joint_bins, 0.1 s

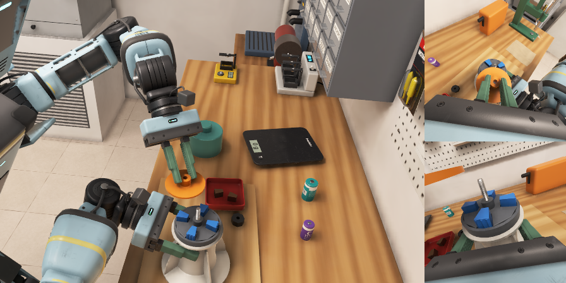R joints 113 3 -91 100 7 -95 -88, 596 75 101, 96 3 -26, 3 -100 -1, 79. L joints 150 49 -98 109 -76 52 11, 554 120 222, 45 -56 -70, -78 -63 0, 21. Torso joints 354. Base. Camera 703 -403 729, -15 78 -61, 97 23 5

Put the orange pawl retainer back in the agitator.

128 128 128 128 128 128 128 163 125 128 128 128 124 120 129 3 128 128 128 128
